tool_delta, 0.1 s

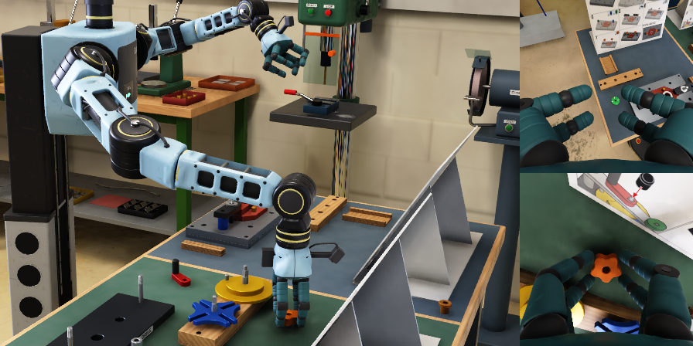R 71 627 1225, 0 100 0, 7 0 -100, 30, tips 19 -23 131, 19 24 131, -19 24 131, -19 -24 131. L 104 323 1988, 54 67 -51, -69 0 -72, 29, tips 19 23 109, 19 -23 109, -19 -23 109, -19 22 109. Base. Camera 655, 1 29 96, 100 -3 0

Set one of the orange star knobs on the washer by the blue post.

R500500502500500500493t500504500i500495500m500494500r500505500 L500500500500500500499t500499500i500500500m500500500r500500500
